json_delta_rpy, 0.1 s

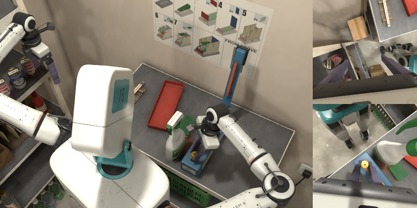R 387 -55 107, -21 14 -97, 59 81 -1, 26. L 206 589 272, 0 0 -100, 0 -100 0, 128. Camera -146 -395 1253, 43 43 -79, 67 -74 -4

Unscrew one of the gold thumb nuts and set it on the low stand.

{"right": {"position": {"x": 0.1, "y": 0.1, "z": 0.0}, "rotation": {"roll": 0.1, "pitch": 0.3, "yaw": 2.5}, "grip": 0.32}}
